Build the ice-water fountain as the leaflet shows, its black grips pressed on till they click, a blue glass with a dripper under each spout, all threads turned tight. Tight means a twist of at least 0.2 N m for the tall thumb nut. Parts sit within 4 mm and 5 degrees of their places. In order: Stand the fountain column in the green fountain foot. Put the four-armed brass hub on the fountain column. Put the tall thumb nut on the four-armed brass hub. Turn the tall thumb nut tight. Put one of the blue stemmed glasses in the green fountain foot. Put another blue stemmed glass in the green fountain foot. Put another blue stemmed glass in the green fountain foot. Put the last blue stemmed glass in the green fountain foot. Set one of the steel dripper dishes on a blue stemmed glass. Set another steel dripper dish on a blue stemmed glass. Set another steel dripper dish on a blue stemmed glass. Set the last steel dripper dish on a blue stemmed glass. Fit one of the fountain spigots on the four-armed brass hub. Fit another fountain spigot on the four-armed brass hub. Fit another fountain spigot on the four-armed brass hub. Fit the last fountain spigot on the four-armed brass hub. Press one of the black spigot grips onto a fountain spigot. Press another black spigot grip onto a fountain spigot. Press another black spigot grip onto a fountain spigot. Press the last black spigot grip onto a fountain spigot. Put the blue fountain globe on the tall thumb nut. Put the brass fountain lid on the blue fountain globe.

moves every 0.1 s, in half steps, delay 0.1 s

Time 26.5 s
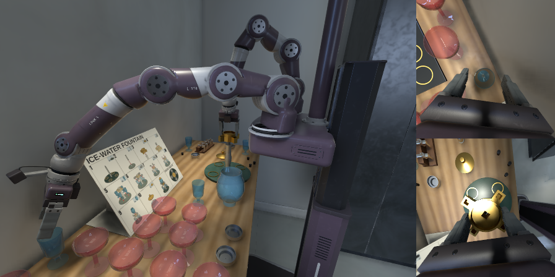C518 R529569487507597524596500471069e552449471 L394596350466591475439500579075e470504374

R507500504
R505500505
R503500505
R501500504
hold
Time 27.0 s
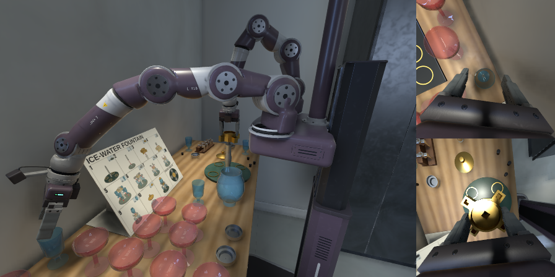C518 R529569487507597523596500471069e552449472 L394596350466591475439500579075e470504374

R499500504
hold
R500500500
hold
R504498499
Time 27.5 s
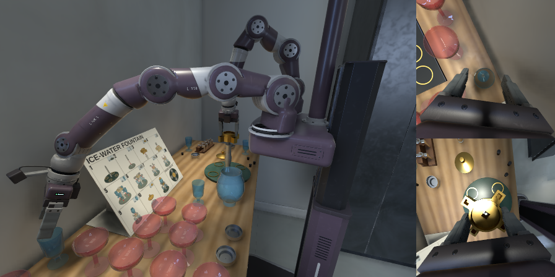C518 R529569488508597523596499471069e551449472 L394596350466591475439500579075e470504374

hold
R504500499
hold
hold
hold
R504512501
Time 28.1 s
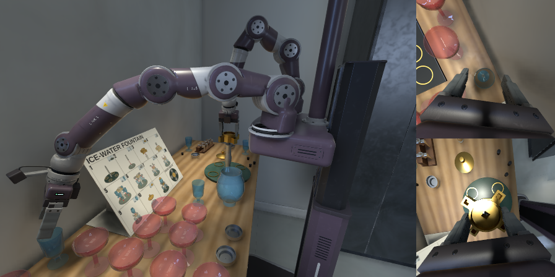C518 R529570487507597523596500471069e551450472 L394596350466591475439500579075e470504374

R504524501
R502524500
R502518499
R504508499
hold
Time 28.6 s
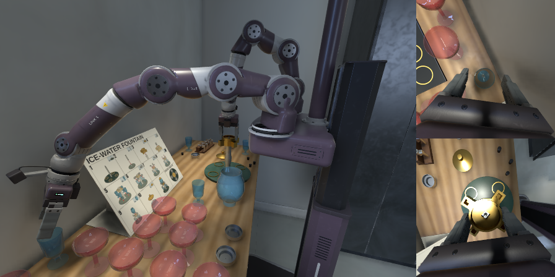C518 R529575487508597524596500471070e548454472 L394596350466591475439500579075e470504374

hold
R504502499498500500514
hold
hold
hold
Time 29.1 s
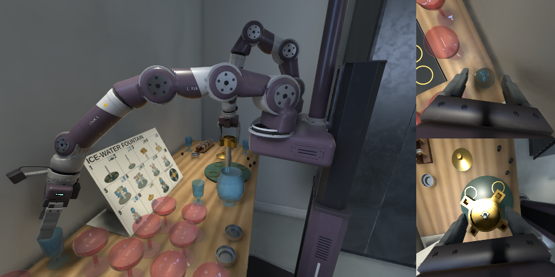C518 R529576487507597523596500471083e548454472 L394596350466591475439500579075e470504374

R503488503
R503466505
R503458521500504502500
R506466549500510502500
R509482577498518501500
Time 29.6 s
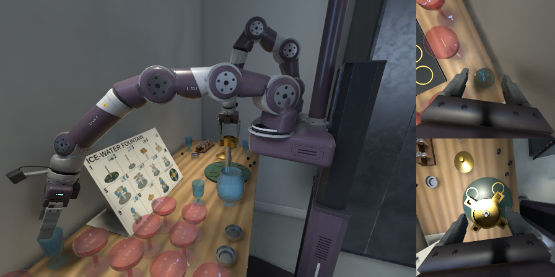C518 R529570489507597522595500470083e551450473 L394596350466591475439500579075e470504374

R508506597493528502500
R507526609493538502500
R509538612495546505500
R510544608494550507500
R510550606494550507500
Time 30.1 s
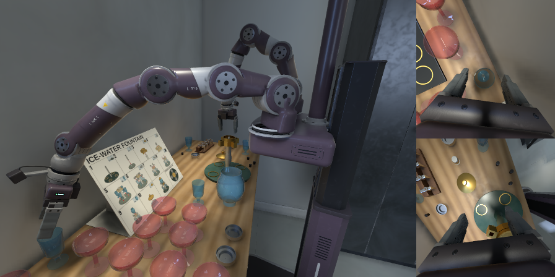C518 R531573515510599513582499443083e550453493 L394596350466591475439500579075e470504374

R508556605496552509500
R508562605496552509500
R508564605498550510500
R507566603499550510500
R506566598500544508500
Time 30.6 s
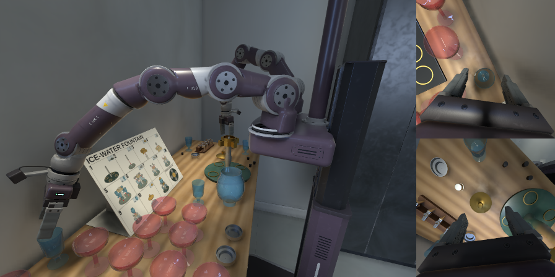C518 R533589544506600502546499411083e551470518 L394596350466591475439500579075e470504374

R507566593500538508500
R507564578500528506500
R506560559503518505500
R503554538503510503500
R500548515
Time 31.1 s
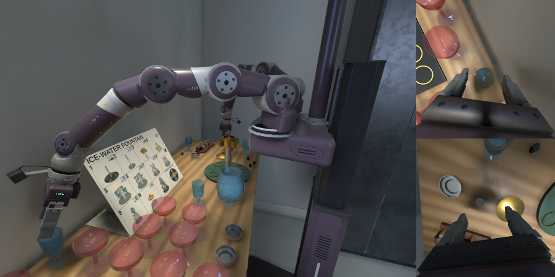C518 R534606567501600499517499401083e554492533 L394595351466591475439500579075e470504374

R501532502
R502514499
hold
hold
hold
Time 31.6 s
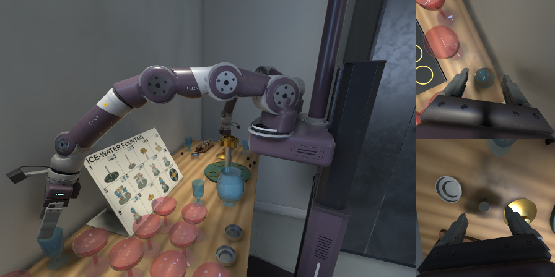C518 R534614569500600500515500401083e554499535 L394595350466591475439500579075e470504374

hold
hold
R500500500
hold
hold
hold
R502498499500500500466
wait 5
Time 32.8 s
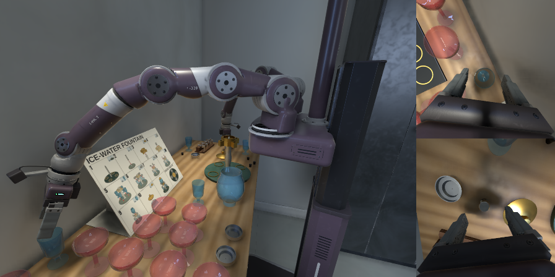C518 R534614569500600500515500401083e554499535 L394595350466591475439500579075e470504374

hold
hold
R504504501
R512516503500496500500
R516524502500494500500
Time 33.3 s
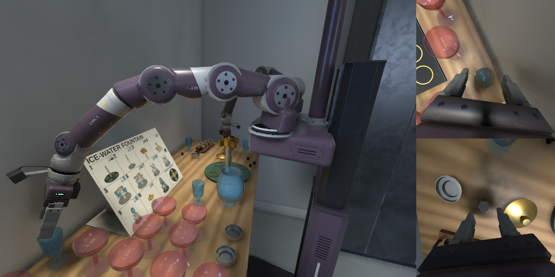C518 R534615569500600500515500401049e554500535 L394596350466591475439500579075e470504374

R514528501500494502500
R508528500
R504526499
R502518500
R502508500
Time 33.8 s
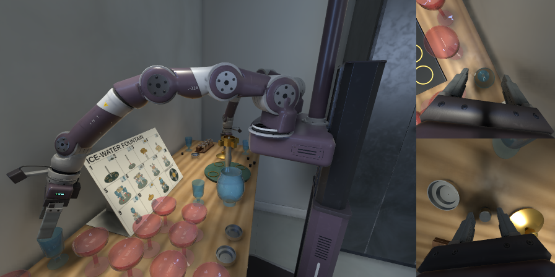C518 R536622569500600500519500402049e556506536 L394595350466591475439500579075e470504374

hold
R502498499
hold
R502498499500500500460
R502498499500500500460
R502498500500500500460
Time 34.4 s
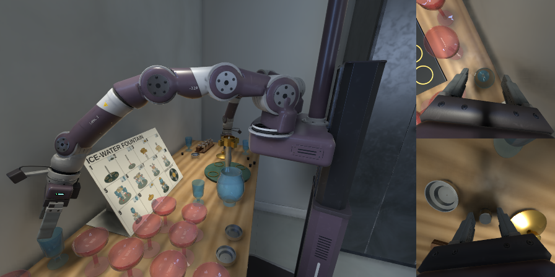C518 R537623569500600500519500402048e556507536 L394595350466591475439500579075e470504374

R502498500500500500490
R500486498500500500490
R500466494500500500490
R497448481500498500500
R493436461500494500500
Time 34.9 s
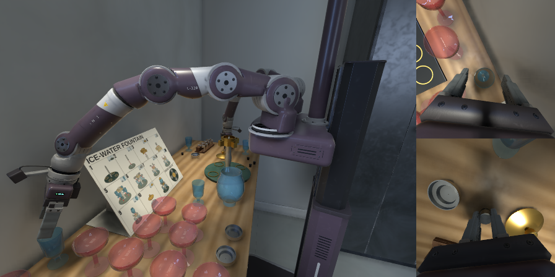C518 R536620569500600500519500402025e555504536 L394595351466591475439500579075e470504374

R488428441498488500500
R484422426498484500500
R482418415498482500500
R481418411498480500500
R480420408496478499500
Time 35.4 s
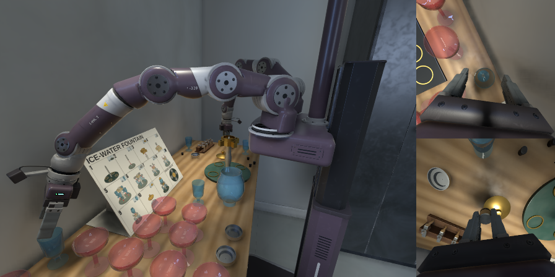C518 R532600552499600501530501405025e552481526 L394596350466591475439500579075e470504374

R480422408496476499500
R480424406498474500500
R481426404498474500500
R481428402496476499500
R482432401496478501500
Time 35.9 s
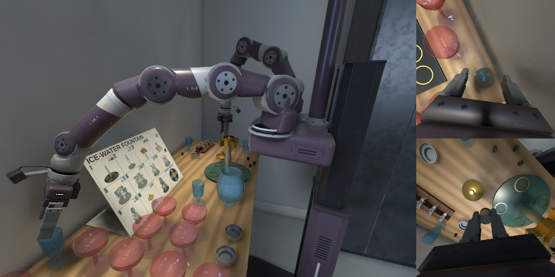C518 R526579527500600501551501414025e550460506 L394596350466591475439500579075e470504374

R484438399498478501500
R486448401498480500500
R491460407496486499500
R496474418496490499500
R507490438498492501500
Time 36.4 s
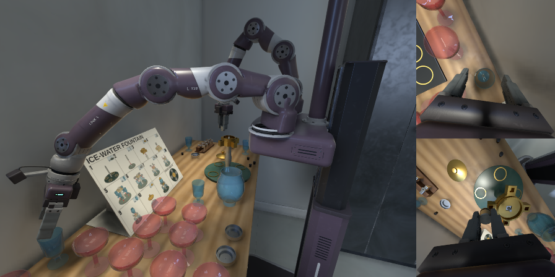C518 R521564499500600501566501425025e555447485 L394596350466591475439500579075e470504374

R521504458
R522508477498500500500
hold
hold
hold
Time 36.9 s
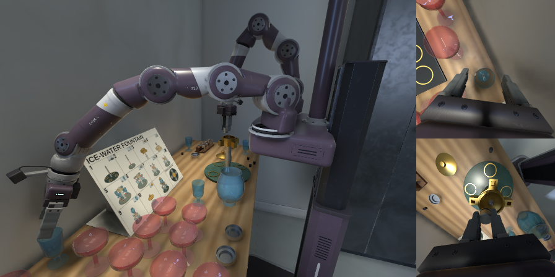C518 R524564489500600500568500427025e556445480 L394595350466591475439500579075e470504374

R516508496
R529518491
R527520490500498500500
R518518494
R511518499
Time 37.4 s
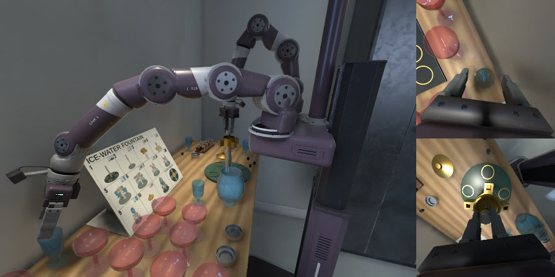C518 R528567488500600500568500427025e555446480 L394596350466591475439500579075e470504374

R504516501
R504514501
R502514500
R502508500
hold
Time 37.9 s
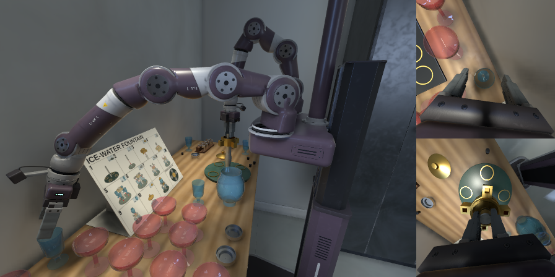C518 R529572487500600500569500427025e552449481 L394596350466591475439500579075e470504374

hold
hold
R502502499500544500500
R502502499500588500500
R502502499500602500500
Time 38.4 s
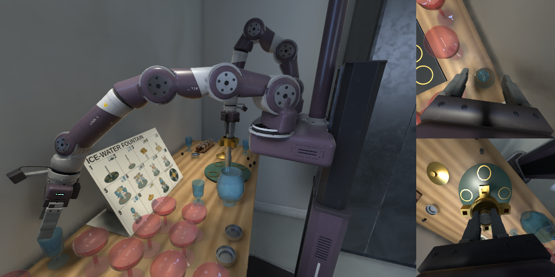C518 R529572487500600500550500414025e552449481 L394596350466591475439500579075e470504374

R502502499500602500500
R502502499500602500500
R502504499500604500500
R502504499500604500500
R502504499498604500500
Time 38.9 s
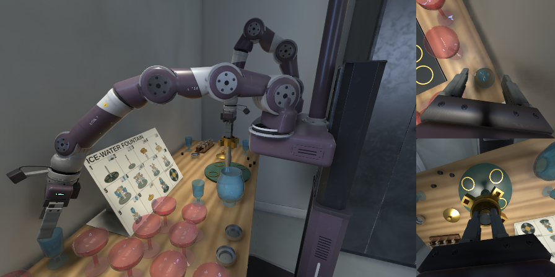C518 R529572488499600500457499410025e552449481 L394595350466591475439500579075e470504374

R502504499498604500500
R502504499500604500500
R502504499500604500500
R502504499498602500500
R502504499500602500500
